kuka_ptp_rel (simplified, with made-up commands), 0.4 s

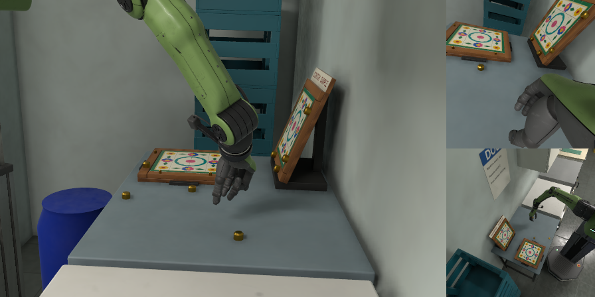R joints -58 59 53 45 77, 60 -577 913, -1 29 -96, 98 -19 -7, 33, tips 15 23 124, 24 71 126, 6 70 125, -10 40 66. Torso joints 908. Base. Camera -822 -852 1283, 92 29 -27, 31 -95 3

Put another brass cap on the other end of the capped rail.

PTP_REL {A1 6.74, A2 -5.06, A3 -13.56, A4 2.02, A5 -5.61}
GRIP(32.8)
SET_torso({t1 2.7})
